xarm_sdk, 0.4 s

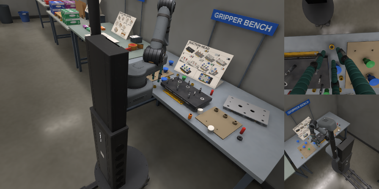R 414 164 82, -1 0 -100, -63 78 0, 46. Base. Camera -408 -629 748, 53 61 -59, 79 -60 8
arm.set_servo_cartesian([413.8, 164.1, 81.8, 179.9, -0.5, -140.9])
arm.set_gripper_position(303)
base.move(0.0, 0.0, 0.0)

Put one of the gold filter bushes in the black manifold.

arm.set_servo_cartesian([414.3, 165.3, 58.2, 179.9, -0.1, -140.8])
base.move(-0.1, 0.0, 0.0)
